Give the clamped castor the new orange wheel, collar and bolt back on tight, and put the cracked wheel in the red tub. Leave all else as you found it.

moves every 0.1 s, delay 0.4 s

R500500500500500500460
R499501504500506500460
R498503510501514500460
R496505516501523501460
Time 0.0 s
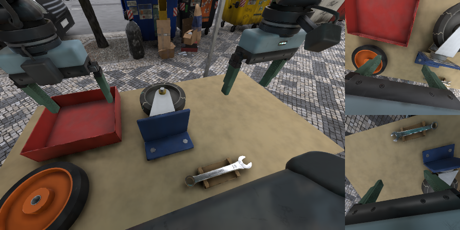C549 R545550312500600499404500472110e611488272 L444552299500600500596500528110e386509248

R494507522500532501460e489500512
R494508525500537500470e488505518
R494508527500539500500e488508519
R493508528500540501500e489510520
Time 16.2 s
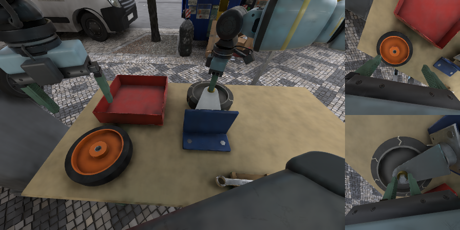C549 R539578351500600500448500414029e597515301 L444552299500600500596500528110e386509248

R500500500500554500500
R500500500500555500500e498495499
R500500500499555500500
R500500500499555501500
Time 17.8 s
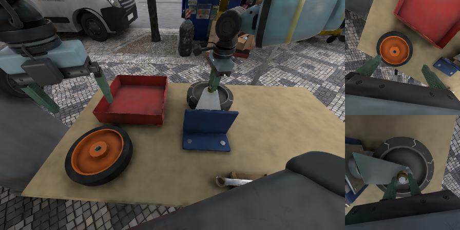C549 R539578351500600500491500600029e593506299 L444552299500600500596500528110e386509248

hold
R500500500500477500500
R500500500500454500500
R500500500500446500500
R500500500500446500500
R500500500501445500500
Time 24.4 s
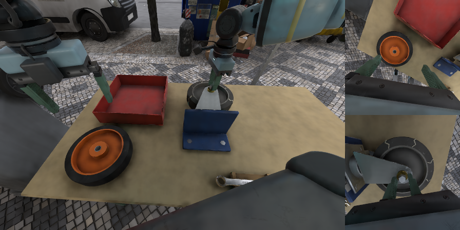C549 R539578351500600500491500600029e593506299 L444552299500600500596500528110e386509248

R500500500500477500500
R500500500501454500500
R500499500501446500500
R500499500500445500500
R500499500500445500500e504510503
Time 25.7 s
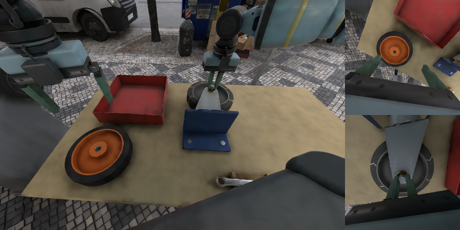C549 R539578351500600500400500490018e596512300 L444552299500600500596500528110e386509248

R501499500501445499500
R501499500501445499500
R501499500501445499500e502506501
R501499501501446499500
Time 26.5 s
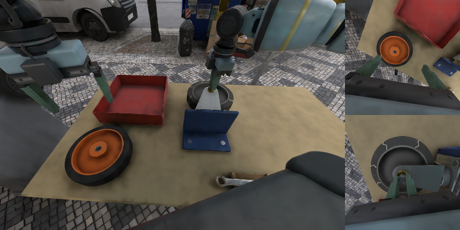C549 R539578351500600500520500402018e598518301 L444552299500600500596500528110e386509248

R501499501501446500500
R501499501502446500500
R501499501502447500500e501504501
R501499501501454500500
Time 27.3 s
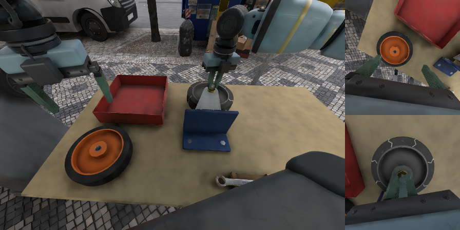C549 R539578351500600500596500527018e599521302 L444552299500600500596500528110e386509248

R499501500500504500500
R499501500500523500500e499501501
R500500500500543500500
R500500500499553500500
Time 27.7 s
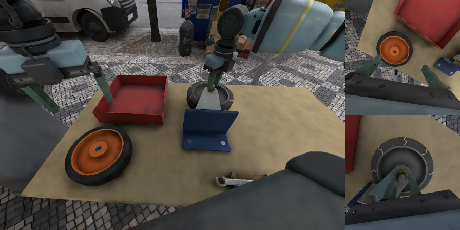C549 R539577351500600500582500558029e599522302 L444552299500600500596500528110e386509248

R500500500499555500500
R500500500500555500500e499498500
R500500500500555501500
R500500500500555501500
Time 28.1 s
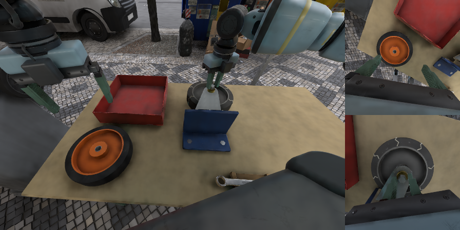C549 R539578351500600500596500527029e599522302 L444552299500600500596500528110e386509248

R500499500499555500500
R500500500499555500500e499496499
R500500500500555500500
R500500500500555500500
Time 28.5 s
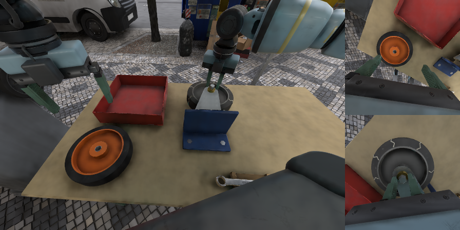C549 R539578351500600500585500447029e599520302 L444552299500600500596500528110e386509248

R499500500500554501500
R500500500499555501500e500498499
R500500500499555501500
R500500500499554500500
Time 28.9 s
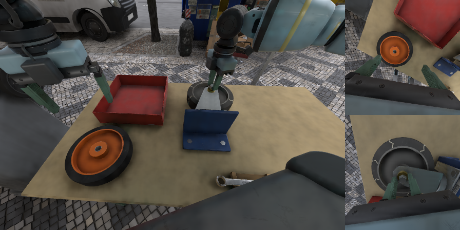C549 R539577351500600500518500402029e598517301 L444552299500600500596500528110e386509248

R500500500500554500500
R500500500500555500500
R500500499499555501500e499496499
R500500500499555501500
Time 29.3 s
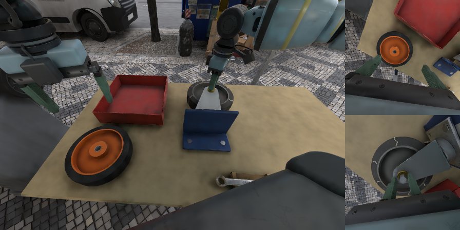C549 R539577351500600500440500420029e597515301 L444552299500600500596500528110e386509248

R500500500500555500500
R500500500500555500500
R500500500500555500500e498495499
R500500500499554500500
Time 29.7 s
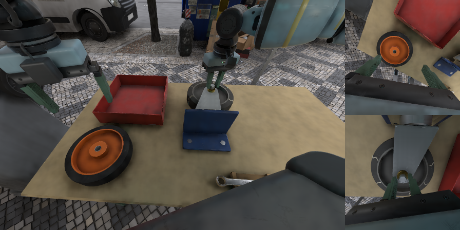C549 R539577351500600500400500491029e596512300 L444552299500600500596500528110e386509248

R500500500499553501500
R500500500500546501500
R500500500500535500500
R500500500500520500500
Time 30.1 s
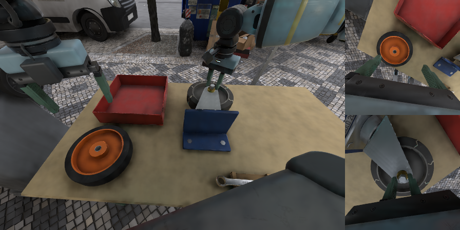C549 R539577351500600500426500567029e595509299 L444552299500600500596500528110e386509248

hold
hold
R500500500500500500471
hold
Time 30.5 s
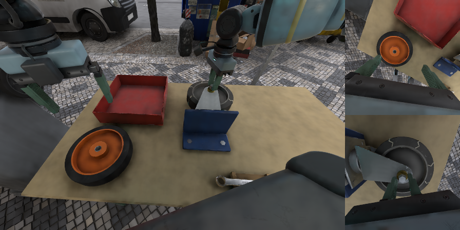C549 R539578351500600500485500599029e594506299 L444552299500600500596500528110e386509248

hold
hold
hold
hold
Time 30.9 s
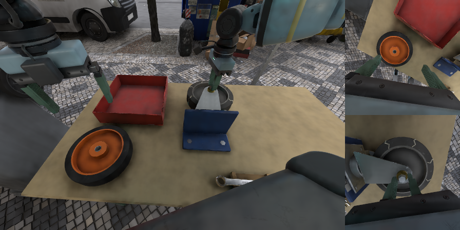C549 R539577351500600500491500600022e594506299 L444552299500600500596500528110e386509248

R500500500500478500500
R500500500501456500500
R500500500501449500500
R500500500501449499500e504510503
R500500500501449499500
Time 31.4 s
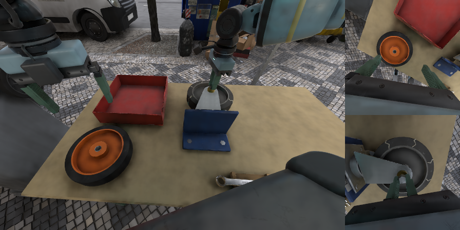C549 R539577351500600500487500599018e594506299 L444552299500600500596500528110e386509248

R500500500500449500500
R500500500500448500500
R500500500501448500500
R500500500501449500500
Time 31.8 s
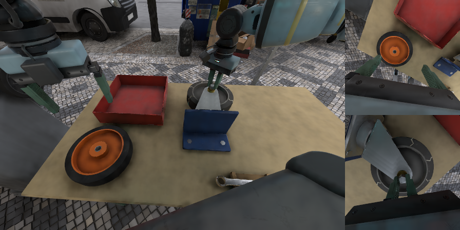C549 R539577351500600500422500563018e595509299 L444552299500600500596500528110e386509248

R501500500501449499500
R501500500500449499500e502508502
R501499500500448499500
R501499500501448500500
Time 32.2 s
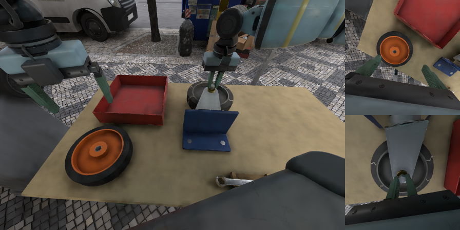C549 R539577351500600500401500489018e596512300 L444552299500600500596500528110e386509248

R501499500501448500500
R501499500501449499500
R501499500501449499500e501507502
R501499501501449499500
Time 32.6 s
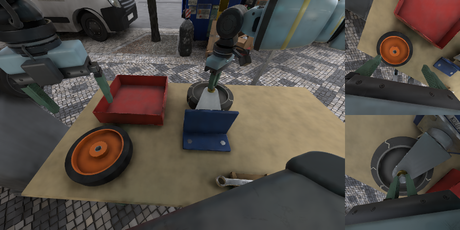C549 R539577351500600500437500422018e597515301 L444552299500600500596500528110e386509248

R501499501501449499500
R501499501501448499500
R501499501501448500500
R501499501501449500500e503506500
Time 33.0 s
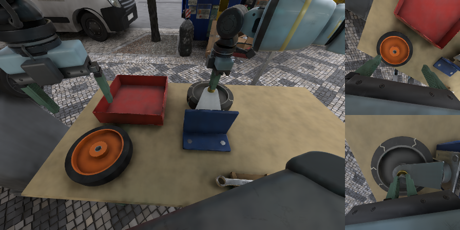C549 R539577351500600499510499400018e598517301 L444552299500600500596500528110e386509248

R501499501502449500500
R501499501502449500500
R501499501501450500500
R501499501501459500500
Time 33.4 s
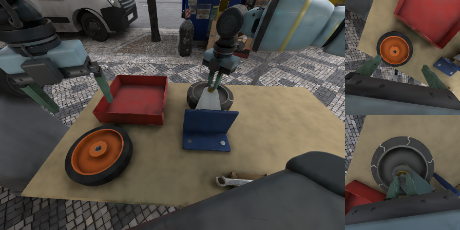C549 R539577351500600499577499436018e598519302 L444552299500600500596500528110e386509248

R501500501501471500500
R501499501501485499500
R500497501500495499500
hold
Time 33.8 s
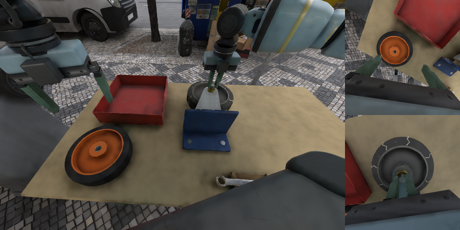C549 R539577351500600499600500506018e599520302 L444552299500600500596500528110e386509248

hold
hold
R500488500e501499499 L496502504
R500476500 L491505509
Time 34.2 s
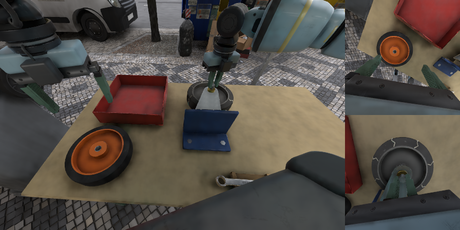C549 R539576351500600500597500526018e599521302 L444552299500600500596500528110e386509248

R500469500 L486507513
R500467500 L483508516500501500500
R500464500 L480510519
R500465500 L478512521500501500500
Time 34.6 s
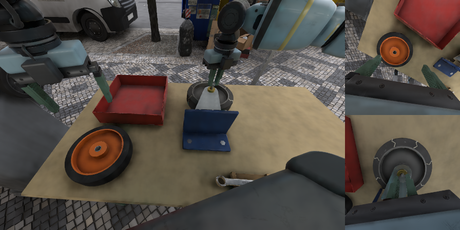C549 R539573351500600500597500525018e598520302 L443552300500600500596500528110e386510248

R499466500 L478513521
R498469500500502500500 L479514520
R496476501500505500500 L480515519
R493484503500507500500 L481516518
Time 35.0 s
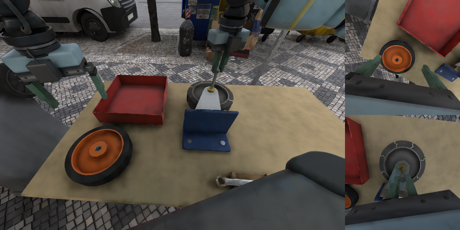C549 R539558351500600500597500525018e597515301 L435556308500600500596500527110e385513249

R490490505500510500500 L483515516e501505503
R488494505500513500500e487500505 L486513513
R490496504500511500500e489500504 L490509509
R493498503500508500500 L494507507500501500500
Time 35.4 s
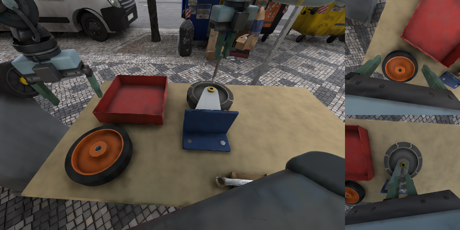C549 R538546351500600500598500520018e593509300 L426563317500600500596500527110e385518251

R496498502 L497503504
hold
L500500500
hold
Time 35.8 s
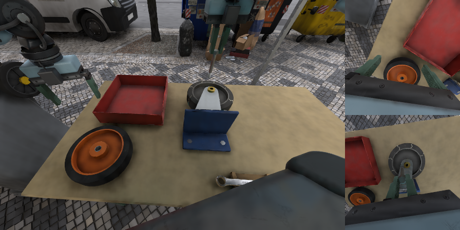C549 R533544353500600500600500504018e588507302 L420568322500600500596500527110e385520252

B500500499
B500497494
B501491485
B502485474
B502480464
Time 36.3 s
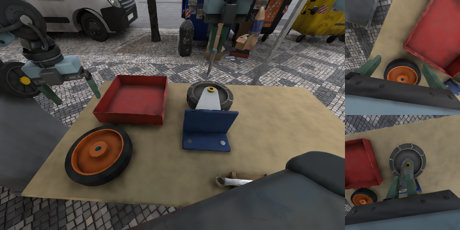C549 R533544354500600500600500502018e587507302 L420569323500600500597500526110e385521253

B502475455
B502470448
B502467442
B502466439
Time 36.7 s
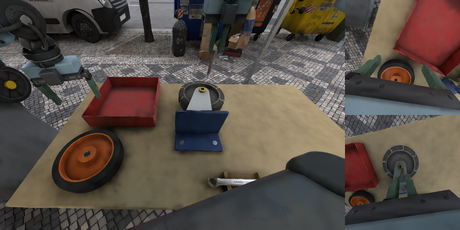C549 R533544354500600500600500502018e584507302 L420569323500600500597500526110e384521251

B503465437
B503465438
B502467440
B502469445
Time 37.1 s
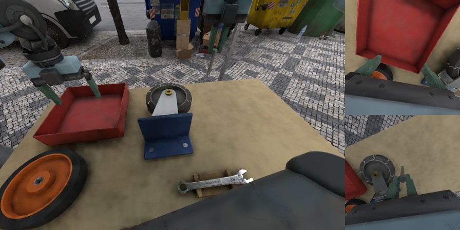C549 R533544354500600500600500502018e582507303 L420569323500600500597500526110e382521249

B502473451
B502477459
B501482468
B501488478
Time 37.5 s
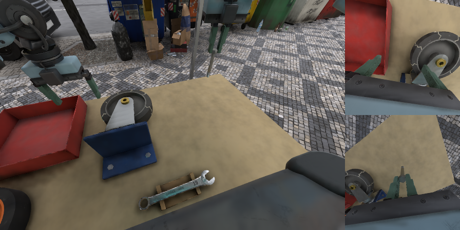C549 R533544354500600500600500502018e583507302 L420569322500600499597500526110e382521249

B501494489
hold
hold
hold
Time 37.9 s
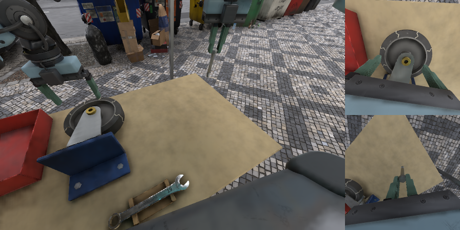C549 R533544354500600500600500502018e585507302 L420569322500600499597500526110e384521251

hold
hold
hold
hold
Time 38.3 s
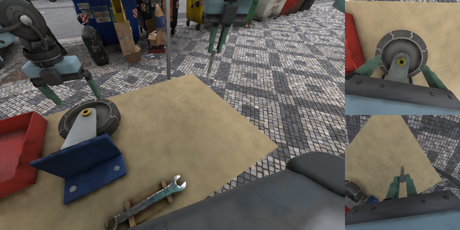C549 R533544354500600500600500502018e587507302 L420569323500600500597500526110e386521253

L500511499
L500523499
L500532499
L500535499
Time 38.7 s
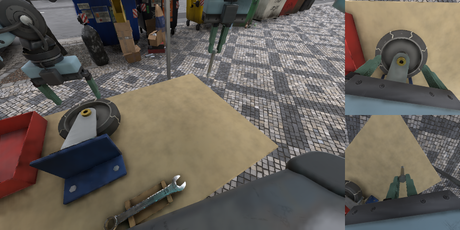C549 R533544354500600500600500502018e587507302 L420569322500600500597500526110e385521253

L500531499
L500523499
L500512500
L500504500
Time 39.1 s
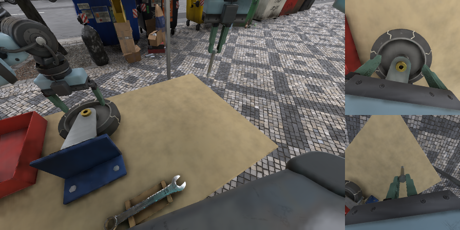C549 R533544354500600500600500502018e587507302 L420579322500600500597500526110e384525253

hold
hold
L499500505
L497500511
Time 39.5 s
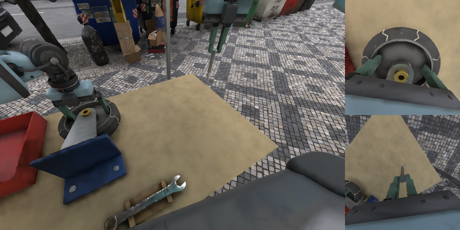C549 R533544354500600500600500502018e587507302 L420588322500600500597500526110e383530253

L496500514
L496500514
L496499514
L496498514
L497498510
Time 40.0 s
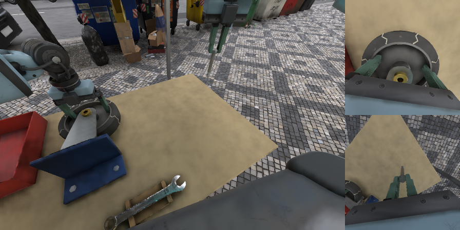C549 R533544354500600500600500502018e587507302 L420588324500600500597500526110e385531255

L499498504
L501498495
L503499488
L504500485e490494491
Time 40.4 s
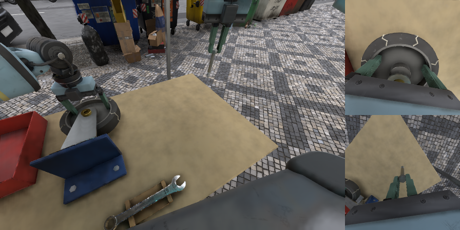C549 R533544354500600500600500502018e587507302 L418588329500600499597500526108e388531258

L504500486e491494490
L503500491e494498495
hold
hold
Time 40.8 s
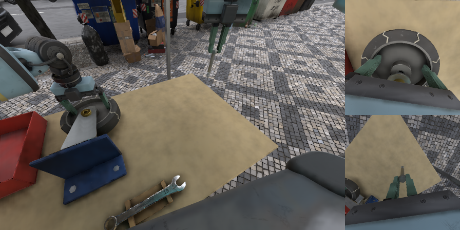C549 R533544354500600500600500502018e587507302 L419588328500600500597500526110e386531256

L500500500500500500460
L500500500500500500460
L500500500500500500460
L500500500500500500460
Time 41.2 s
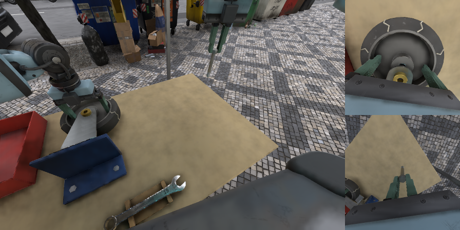C549 R533543354500600500600500502018e587507302 L420588324500600500597500526110e384530254

L500500500500500500460
L500500500500500500460
L500500500500500500490
L500500500500500500490
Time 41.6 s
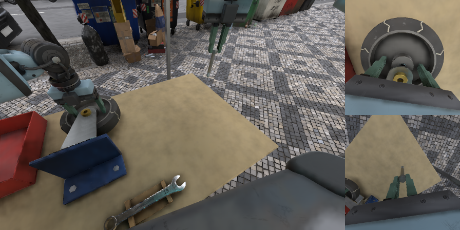C549 R533543354500600500600500502018e587507302 L420588324500600500597500526077e384530254

L500500500500500500490
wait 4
L498499508
L495499516
L493498521
L489496522
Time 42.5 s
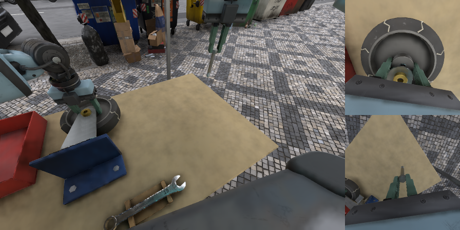C549 R533543354500600500600500502018e587507302 L420588324500600500597500526055e384530254

L482495519
L474494515
L467492511
L464492508
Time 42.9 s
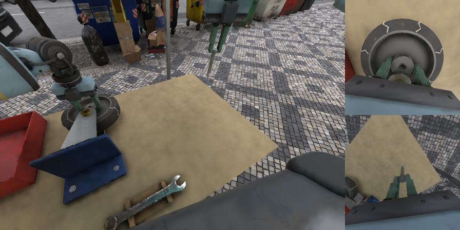C549 R533543354500600500600500502018e587507302 L418588329500600498597500526054e388530257

L465493506
L469493505
L478487504
L487481503
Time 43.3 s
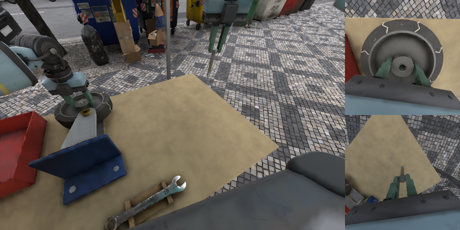C549 R533543354500600500600500502018e587507301 L406588335500600500597500526054e390532259

L495474500
L498465497501499500500
L495468492501497500500
L490477487500496500500
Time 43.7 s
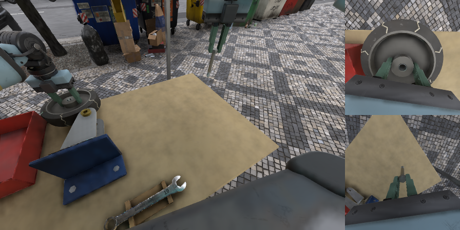C549 R533543354500600500600500502018e587507301 L394586338500600500597500526054e391533260

L483488478499494500500
L478492472500491500500
Re500499500 L472495465500489500500e468496466
L469495461500489500500e469496462
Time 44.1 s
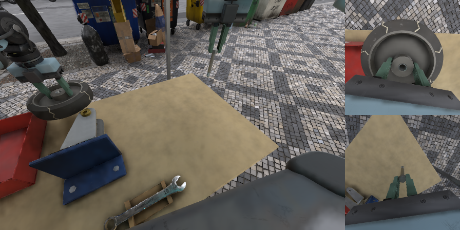C549 R533543354500600500600500502018e587507301 L391576336500600500596500529054e390528259

L467495459500488500500e471498460
L467496458500487499500e474500461
L467494459500487499500e477502459
L467495459500488500500e481502461
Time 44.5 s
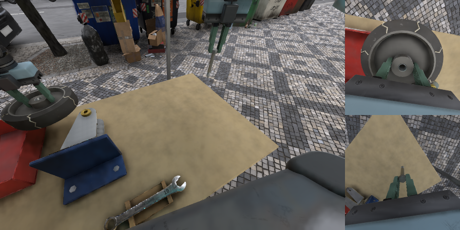C549 R533544354500600500600500502018e587507301 L380575323500600500591500542054e379527247

L468495460500488500500e484503462
L469496460499488500500e487505464
L472494465500489500500e490504470
L477495470500491500500e493503474
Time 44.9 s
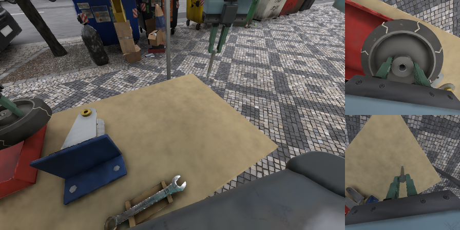C549 R533544354500600500600500502018e587507302 L365575306500600501581499559054e367528230

L483495479500494500500e496502481
L488494485500496500500e498499487
L495494492500497500500
hold
